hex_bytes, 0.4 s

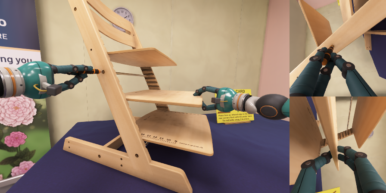R 238 67 527, -51 -2 86, 2 -100 -1, 3, tips 0 -16 144, 12 5 146, -12 5 145. L -201 -7 384, 44 -6 90, -26 95 19, 0, tips 0 -11 147, 12 -36 158, -12 -12 156. Base. Head -4 8. Camera 361, 0 13 99, 100 0 0

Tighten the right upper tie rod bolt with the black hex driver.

800800800800800800FFF8008008008008008008008008008297FB7FF7E67CD688FFF8008008008008008008007E8807800800800800800
